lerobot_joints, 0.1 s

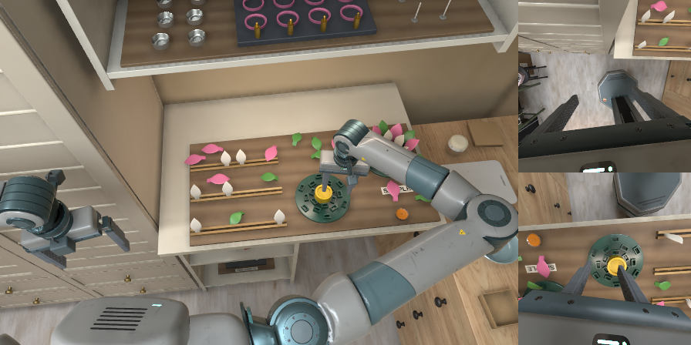R joints 106 83 -111 117 -90 85 -124, 452 -500 95, -1 1 -100, 38 93 0, 62. L joints 117 37 -77 137 -54 93 -77, 344 140 322, 0 0 -100, 0 -100 0, 128. Torso joints 720. Base. Camera -17 -174 1120, 50 -10 -86, -26 -97 -4
{"right_j1.pos": 106.4, "right_j2.pos": 82.9, "right_j3.pos": -111.3, "right_j4.pos": 117.1, "right_j5.pos": -90.1, "right_j6.pos": 84.5, "right_j7.pos": -124.0, "right_grip.pos": 49, "left_j1.pos": 116.9, "left_j2.pos": 37.1, "left_j3.pos": -77.5, "left_j4.pos": 136.6, "left_j5.pos": -54.4, "left_j6.pos": 93.1, "left_j7.pos": -77.0, "left_grip.pos": 100, "t1.pos": 719.9, "forward.pos": 0.0, "left.pos": 0.0, "turn_left.pos": 0.0}

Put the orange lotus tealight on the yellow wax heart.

{"right_j1.pos": 106.8, "right_j2.pos": 91.1, "right_j3.pos": -109.3, "right_j4.pos": 115.1, "right_j5.pos": -91.0, "right_j6.pos": 88.0, "right_j7.pos": -117.9, "right_grip.pos": 49, "left_j1.pos": 116.9, "left_j2.pos": 37.2, "left_j3.pos": -77.5, "left_j4.pos": 136.6, "left_j5.pos": -54.4, "left_j6.pos": 93.1, "left_j7.pos": -77.1, "left_grip.pos": 100, "t1.pos": 719.9, "forward.pos": 0.0, "left.pos": -0.1, "turn_left.pos": 0.0}
